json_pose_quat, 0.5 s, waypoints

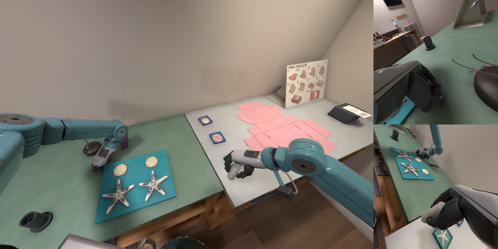R 394 -121 120, -4 9 -100, 50 86 5, 21, tips 15 27 124, 21 64 125, 4 62 125. L 383 479 -4, 2 38 -93, 100 -5 0, 2, tips 18 -34 106, 18 -57 108, 6 -43 70. Base. Head 10 44. Camera 155 14 570, 71 13 -70, 18 -98 0
{"right": {"position": [0.394, -0.121, 0.120], "rotation": [0.033, -0.259, -0.965, -0.035], "gripper": 0.021, "thumb": [0.015, 0.027, 0.124], "index": [0.021, 0.064, 0.125], "middle": [0.004, 0.062, 0.125]}, "left": {"position": [0.383, 0.479, -0.004], "rotation": [0.131, -0.711, -0.677, -0.141], "gripper": 0.002, "thumb": [0.018, -0.034, 0.106], "index": [0.018, -0.057, 0.108], "middle": [0.006, -0.043, 0.070]}, "base": [0.000, 0.000, 0.000], "head": [0.176, 0.769]}

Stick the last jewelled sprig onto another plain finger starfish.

{"right": {"position": [0.395, -0.120, 0.120], "gripper": 0.006, "thumb": [0.016, 0.035, 0.123], "index": [0.021, 0.057, 0.124], "middle": [0.005, 0.061, 0.124]}, "left": {"position": [0.383, 0.479, 0.009], "rotation": [0.129, -0.711, -0.677, -0.139], "gripper": 0.000, "thumb": [0.018, -0.034, 0.105], "index": [0.018, -0.056, 0.107], "middle": [0.006, -0.043, 0.069]}}
